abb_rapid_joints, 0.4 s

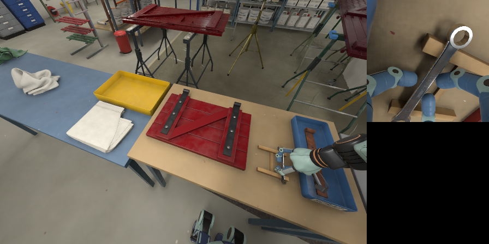R joints 15 14 120 26 39 -130, 391 -44 14, 7 23 -97, -9 97 22, 25, tips 0 -24 139, 17 10 138, -16 10 137. Torso joints 224. Base. Camera 40 244 582, 52 27 -81, 46 -89 0
MoveAbsJ [14.6,14.5,119.7,26.4,38.9,-130.3], vmax, fine, tool0;
g_MoveTo 25.3;
Set_thumb [0.0,-23.7,138.7];
Set_index [16.8,10.1,137.6];
Set_middle [-15.7,10.1,136.9];
Set_torso [224.2];
Set_base [0.0,0.0,0.0];

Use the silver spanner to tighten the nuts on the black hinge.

MoveAbsJ [14.6,14.6,119.6,26.4,39.0,-130.3], vmax, fine, tool0;
g_MoveTo 73.9;
Set_thumb [0.0,-49.3,145.2];
Set_index [37.8,22.1,145.5];
Set_middle [-37.7,22.1,146.0];
Set_base [-0.1,0.0,0.0];
